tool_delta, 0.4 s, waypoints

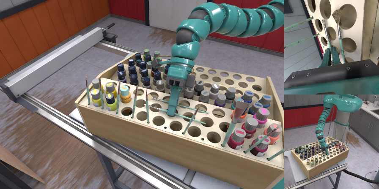R 60 441 369, -25 71 -66, 28 71 65, 7. Camera 609, -4 70 71, 100 6 0

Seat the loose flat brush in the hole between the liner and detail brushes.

R498467450514512456493
